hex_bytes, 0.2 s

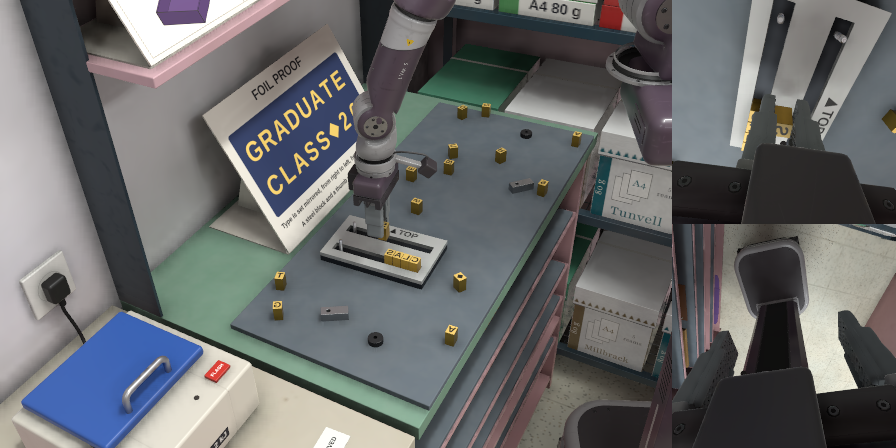R 751 630 1215, 0 100 0, 99 0 -12, 94. L 17 836 1064, 0 100 1, 38 -1 92, 17. Base. Camera 1783, -4 61 79, 100 7 0

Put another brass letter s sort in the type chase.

8008008008008008000007F272283A7F17F78DFFF9800800800
